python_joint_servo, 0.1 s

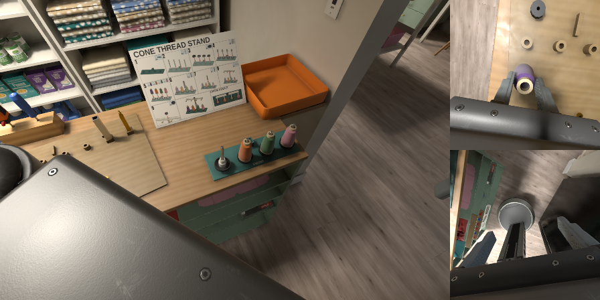R joints 142 36 -106 134 -71 40 -171, 362 -221 1269, 0 0 -100, 0 -100 0, 110. L joints 90 127 -111 85 -58 0 -80, 44 795 951, 13 16 -98, 78 -63 0, 36. Torso joints 839. Base. Head 29 54. Camera 114 36 1525, 51 29 -81, 49 -87 0
right.servo_j([2.482, 0.627, -1.856, 2.344, -1.231, 0.705, -2.978])
right.gripper.move(0.110)
left.servo_j([1.570, 2.212, -1.935, 1.485, -1.006, -0.006, -1.402])
left.gripper.move(0.036)
torso.move(0.839)
base.move(0.000, 0.000, 0.000)
head.move(0.511, 0.946)

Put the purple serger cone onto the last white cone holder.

right.servo_j([2.483, 0.630, -1.857, 2.345, -1.232, 0.705, -2.981])
left.servo_j([1.540, 2.233, -1.873, 1.592, -1.045, -0.040, -1.329])
left.gripper.move(0.000)
